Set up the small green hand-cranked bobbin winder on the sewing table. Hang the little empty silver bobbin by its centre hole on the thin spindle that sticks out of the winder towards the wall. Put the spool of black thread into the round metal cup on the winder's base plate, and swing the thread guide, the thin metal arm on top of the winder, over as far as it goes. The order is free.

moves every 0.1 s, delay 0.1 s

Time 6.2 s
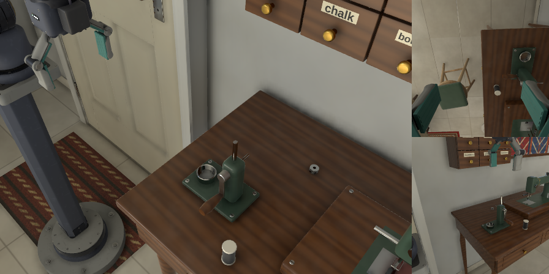C547 R454594376500600500569500573096e402525429

hold
R504504498501504500500
R510511495502510500494
R516518492503516499500
R521523489504521499491
R524526487505524499500
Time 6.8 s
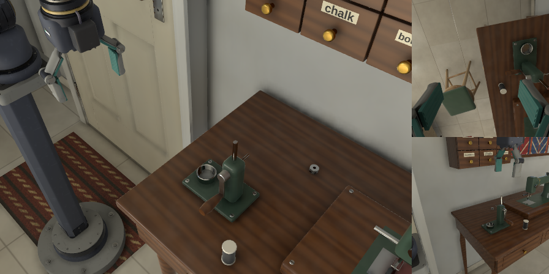C547 R459600373501600504581497558089e406527424

R526528486505526498496
R528529486505527498500
R528530485505527498495
R528530485505527498500
R528529486505527498494
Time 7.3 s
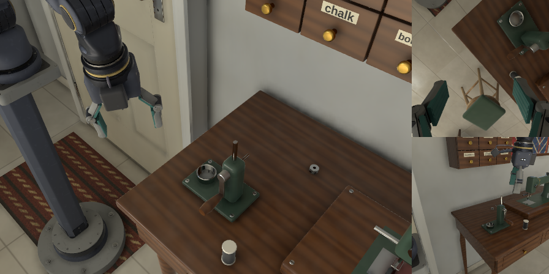C547 R474616365507599512599492510078e420535411

R528529486504527498500
R528529485504527498494
R528529485505527498500
R528529485505527498495
R528529485505527498500
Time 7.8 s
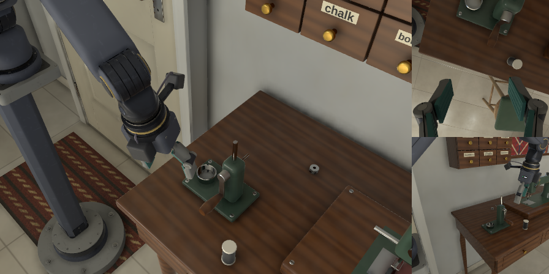C547 R489633357517597516591491459068e433548401

R528529485505528498495
R528529485505528498500
R528530485504527498495
R528531485504527498500
R528533485504526498500
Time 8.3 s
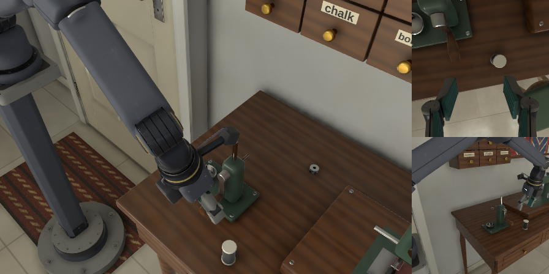C547 R505650349527595514557496418057e444565394

R524534488504522498500
R519532492503516498500
R513527495501509499500
R507520498500504499500
R503512499
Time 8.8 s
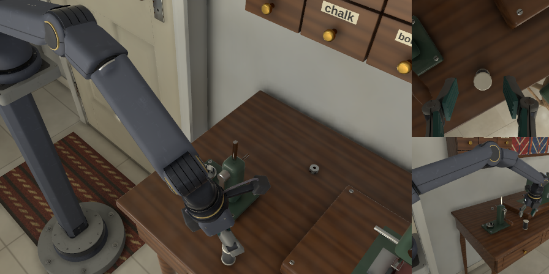C547 R515667344532594511529501404057e450584389

hold
hold
R500501500499500500497
R501508500
R501516499500500500493
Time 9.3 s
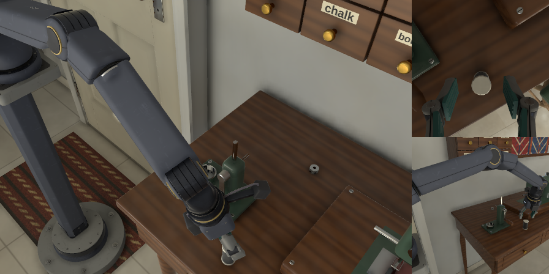C547 R516670344533594509528500404057e451586389

R500522499
R500522499500500500492
R500518500
R500512500
R500506500
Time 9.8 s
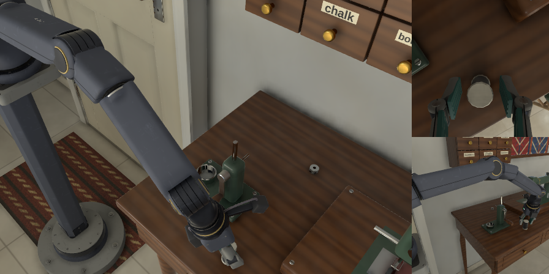C547 R516681344533594510528500404049e451595388

hold
hold
R501500500500500500471
hold
R500501500
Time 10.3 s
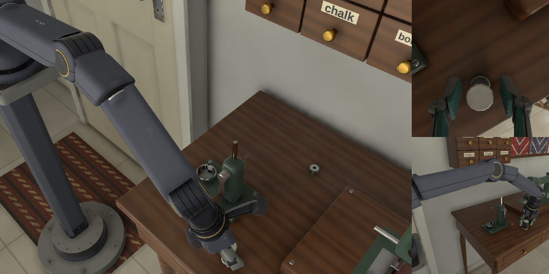C547 R516681344533594510528500404049e451596388

hold
hold
hold
hold
hold
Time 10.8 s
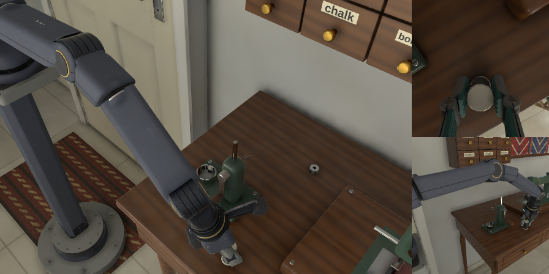C547 R516681344533594510528500404029e451596388

hold
hold
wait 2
R500487500
R498474502
R493463509500502500500
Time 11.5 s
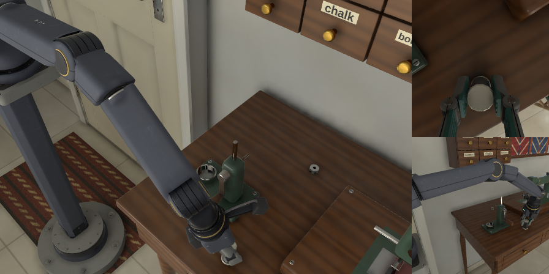C547 R516679344533594510528500404028e451594388

R485458517500505500500
R476465529500509500500
R469475539501512501500
R467482544501513501500
R469486547501514501500
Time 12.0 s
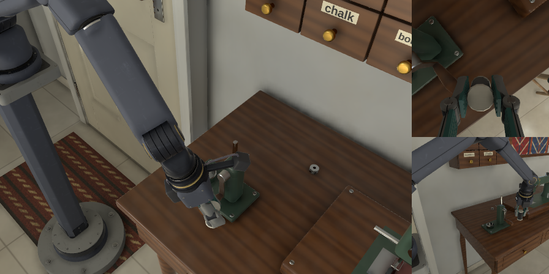C547 R506660356535594505515499401028e446563399

R480492552501515501500
R493498554501516501500
R508506552500515501500
R519513545500513501500
R518521533501509500500
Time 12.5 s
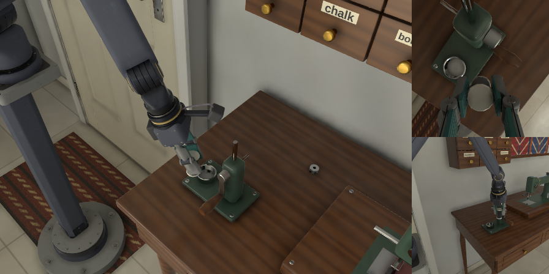C547 R499657384534594495487500401028e443547418

R512525521500505500500
R507522511500502500500
R502517503
R500509500
hold
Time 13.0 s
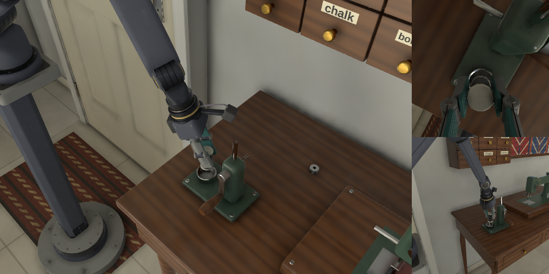C547 R505669395533594492477500403028e451554423

hold
R500509500
R500518500
R500518500
R500514500500501499521
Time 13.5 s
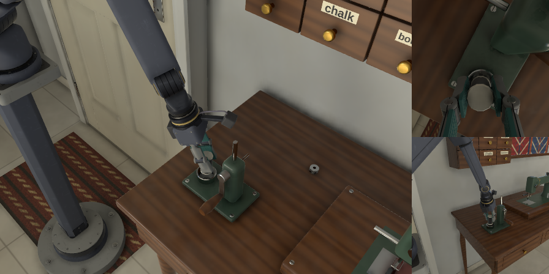C547 R505673395533594492477500403028e452556420

R499508500
R499503500500500500500
hold
hold
hold
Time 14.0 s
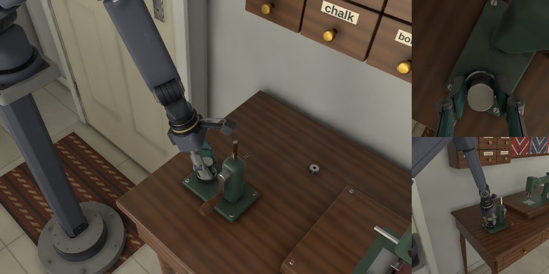C547 R505677395533594492477500403041e453559416

hold
hold
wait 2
R500488500
R502474501
R510465506499501497500
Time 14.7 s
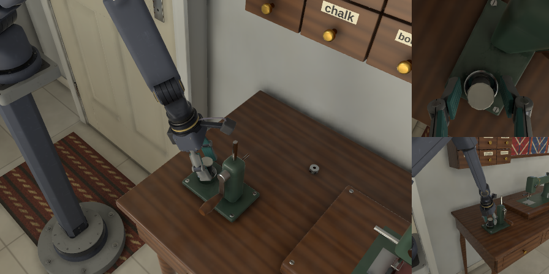C547 R505675395533594492477500403050e452558418

R520465513497503493496
R534483521495505488500
R545503527494506484493
R552511522493506482500e514527472
R557510514493507481492
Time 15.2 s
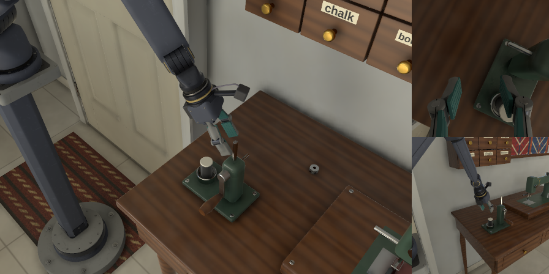C547 R522665405550584481469497405044e453557421

R560509506494507481500
R560508500494507481500
R558509496494507481500
R553511494494506483497
R542515494495504487500
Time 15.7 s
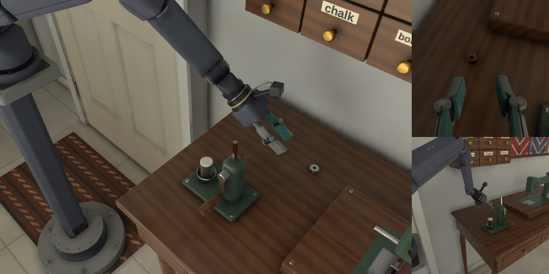C547 R552670406570562465457498410039e464577420

R530520495497503491500
R517520495
R508517496499500498500
R503510497
hold
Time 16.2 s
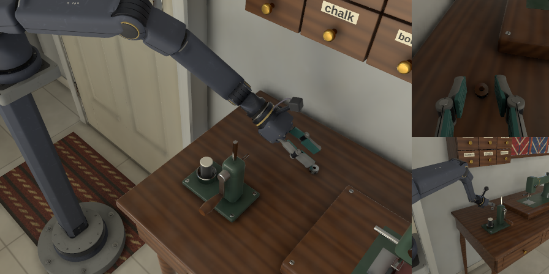C547 R566679403576550459453499412036e469598423

hold
hold
R502508499500500500497
R505515497500500500496
R505515497
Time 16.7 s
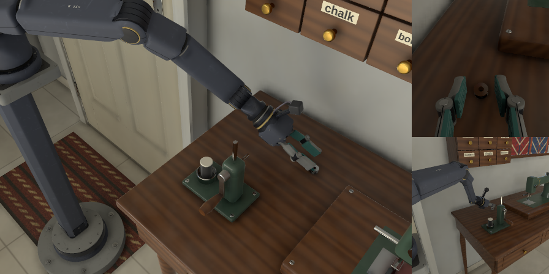C547 R567681403576550459453500412036e469601423

R504512498
R502507499
hold
hold
R500500500500500500480
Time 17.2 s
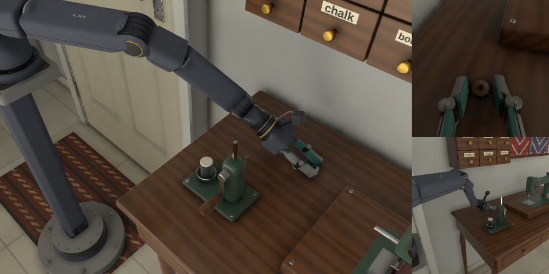C547 R569686402576550459453500412032e469608423

hold
hold
hold
R500501500
hold
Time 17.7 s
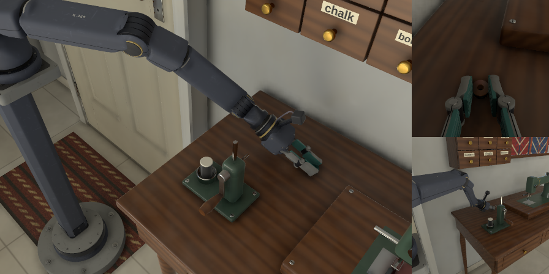C547 R569686402576550459453500412020e469608423

hold
R500501500501500500490
hold
hold
hold
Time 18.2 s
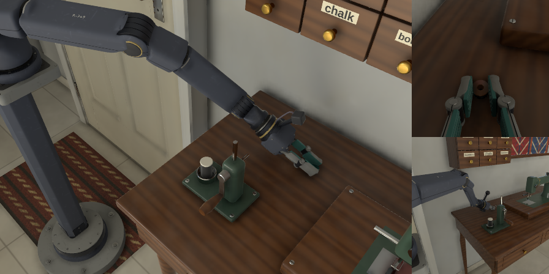C547 R569686402576550459453500412020e469608423

hold
hold
hold
R496489502
R491478504499500501500e500469501
R484471504493500507500
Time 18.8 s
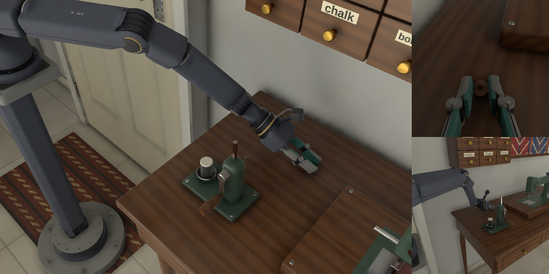C547 R567683403576550459453500412019e469605423

R477470504487500513500
R474477503483500516500
R474485501481500519500
R474488501481500520500
R474488501480499520500
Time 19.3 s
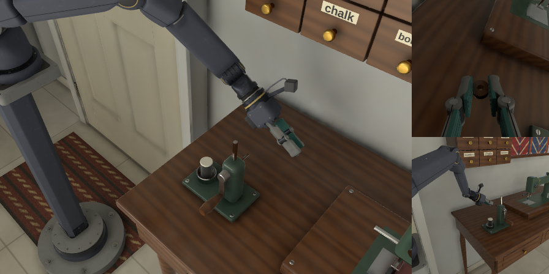C547 R554671404562556446459464416019e468585430

R474489500480499520500
R474489501480500520500
R474489501480500520500
R474489501480499520500
R474488501480499520500
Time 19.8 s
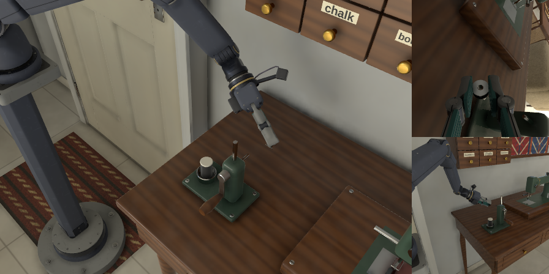C547 R540665405543552426482425436019e467579439

R474488500480500519500
R475489500481500518500
R478490500482500518500
R483492496484500516500
R489496492487500512500
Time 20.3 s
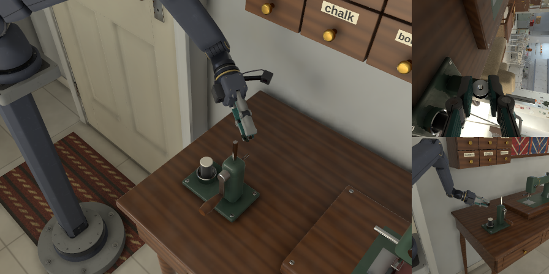C547 R527659405528536411514407467019e467578446

R496500489493500507500
R502503488497500503500
R503503492
hold
hold
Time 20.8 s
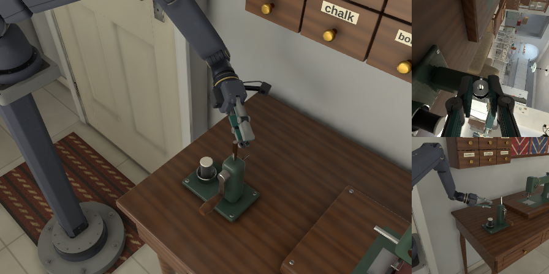C547 R526659400525530408523406476019e468582447

hold
R501500500
R503501498
R503502496
R503502495
R503502495
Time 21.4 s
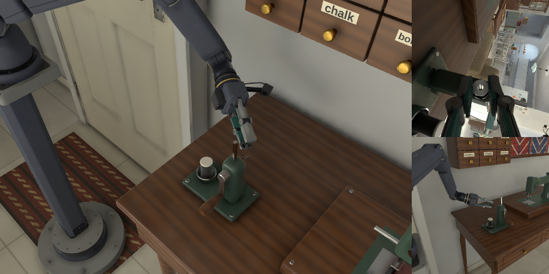C547 R527660399525530408523406476019e468583446

R503501496
R504501496
R504502496
R503502496
R503502496
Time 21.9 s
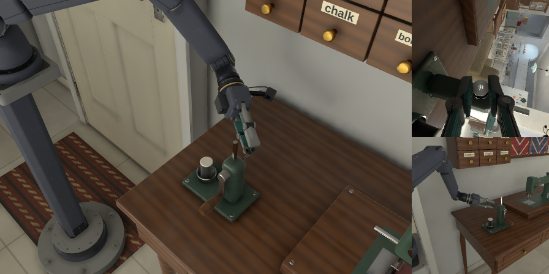C547 R529661396525530408523406476019e469585444

R502502496
R501501496
hold
R499500498
hold
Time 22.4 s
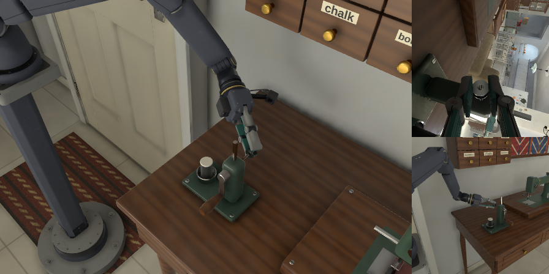C547 R529661395525530408523406476019e469586444

R499500499
hold
R499500499
R499500499
R498500498
R497500497
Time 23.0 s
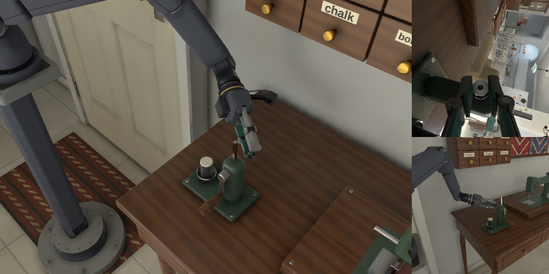C547 R529661394525530408523406476019e469585443

R497500496
R496500496
R496500496
R496500497
R496500497
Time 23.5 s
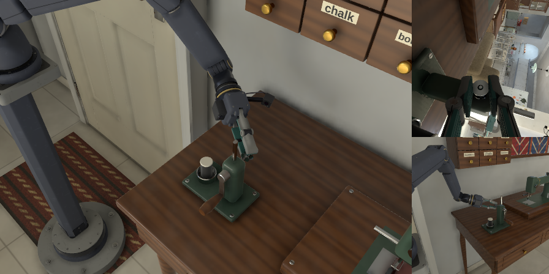C547 R527661392525530408523406476019e469584442

R497500496
R496500496
R496500496
hold
hold
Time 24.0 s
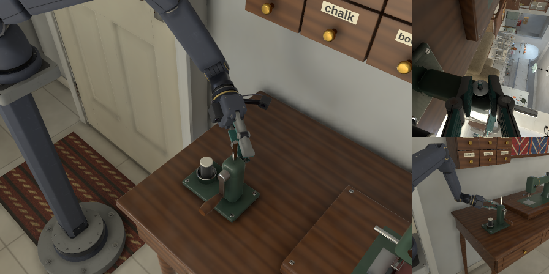C547 R525661390525530408523406476019e468582441

R500500500
hold
R500500500500500500518
hold
hold
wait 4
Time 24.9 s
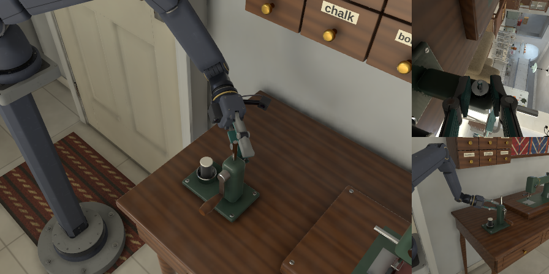C547 R525661390525530408523406476028e468582441

hold
R500500501
R497496508
R494490516500500501477
R487479512501499507500
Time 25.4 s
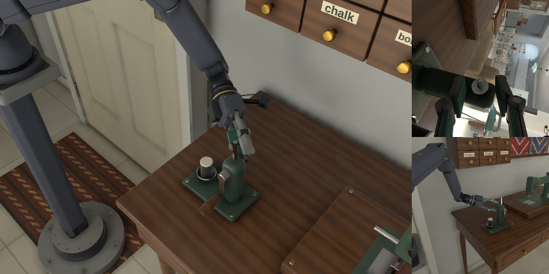C547 R524661391525530408523406476038e468582442

R480468502501497514462
R474468487502497518500
R470475474502497519500
R474485466501497517500
R481494465501498513500
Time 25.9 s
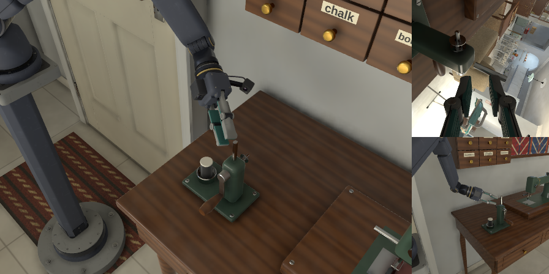C547 R511646387521539411550417475014e458560436

R497499471501500507500
R512502479
R515503490500500501500
R512502500
R508500504
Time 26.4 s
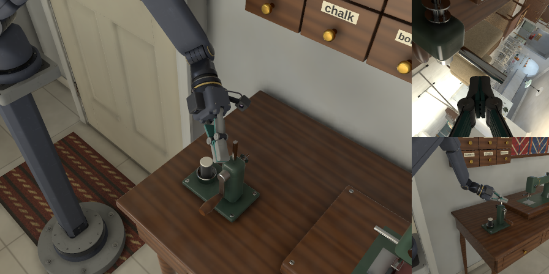C547 R512646376518542411558423475000e458561431

hold
hold
hold
hold
R502499502
R504499504
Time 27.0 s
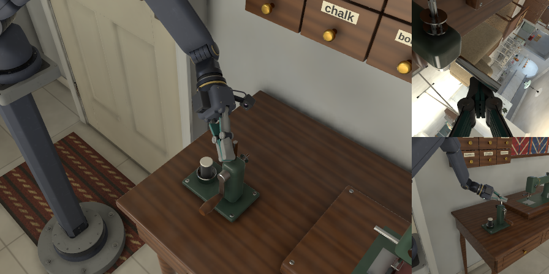C547 R514646377518542411558423475000e459562432

R504499504
R504498504
R504498504
R504499504
R504499504
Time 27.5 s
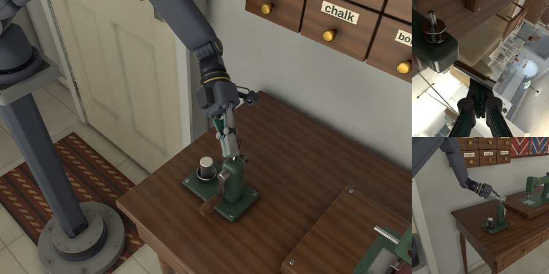C547 R516645379518542411558423475000e459562432

R504500504
R504500504
R504500504
R504500504
R504500505
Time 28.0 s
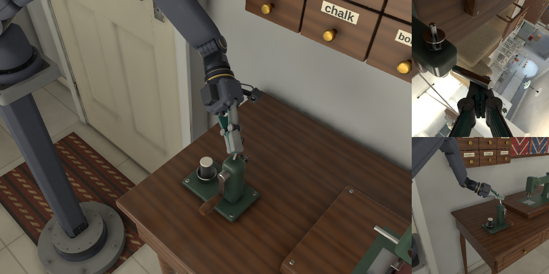C547 R518645381518542411558422475000e460563433

R503501505
R503501504
R504500504
R504500504
R504501504
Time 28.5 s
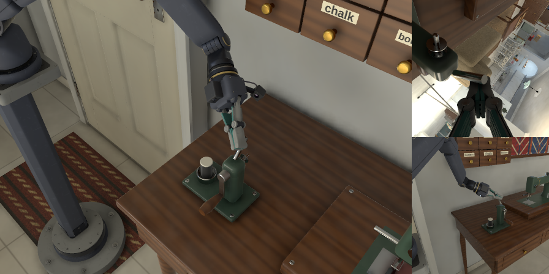C547 R520645384518542411558423475000e461565434

R504502504
R504501504
R503501503
R503502503
R503503503
